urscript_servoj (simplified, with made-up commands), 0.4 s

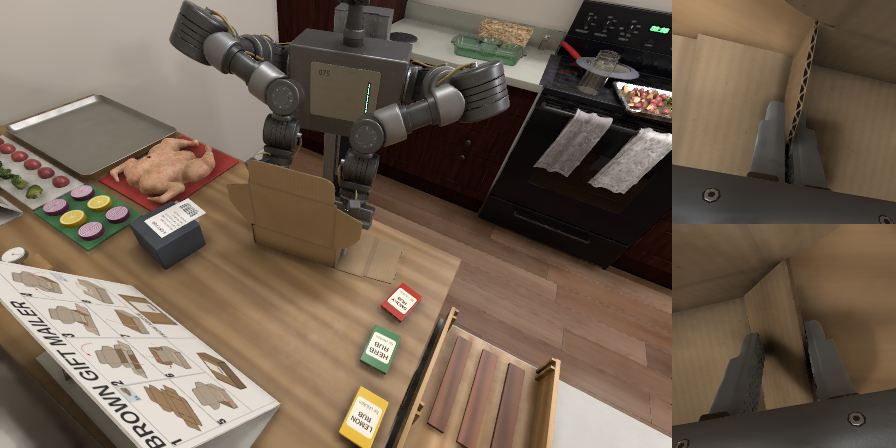R joints 118 7 -115 106 -69 -6 12, 574 -80 55, 47 -5 -88, -9 -100 0, 32. L joints 115 15 -120 107 -58 -12 -5, 596 118 19, 48 -4 -88, -9 -100 0, 2. Torso joints 608. Base. Camera 1123 196 642, -69 -13 -71, -24 97 6
right: servoj([2.0590, 0.1232, -2.0020, 1.8457, -1.1990, -0.1046, 0.2103])
right: rq_move(182)
left: servoj([2.0021, 0.2646, -2.0982, 1.8695, -1.0186, -0.2146, -0.0925])
left: rq_move(250)
set_torso([0.608])
set_base([0.000, 0.000, 0.0000])

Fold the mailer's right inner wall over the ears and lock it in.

right: servoj([2.0063, 0.1206, -2.0294, 1.8038, -1.1729, -0.1472, 0.1748])
right: rq_move(255)
left: servoj([1.9871, 0.2638, -2.1072, 1.8696, -1.0073, -0.2474, -0.0959])
left: rq_move(255)
